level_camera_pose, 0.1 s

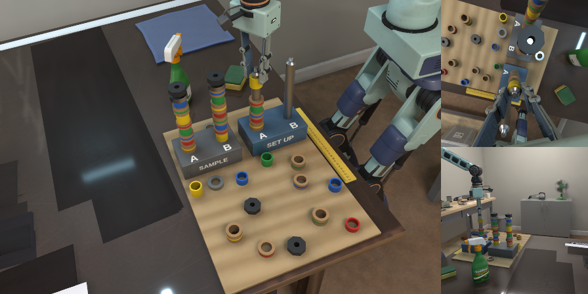R 43 577 775, 0 100 0, -77 0 64, 32. Camera 834, -6 74 68, 100 8 0
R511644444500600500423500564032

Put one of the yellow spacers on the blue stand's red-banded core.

R511652444500600500423500564027
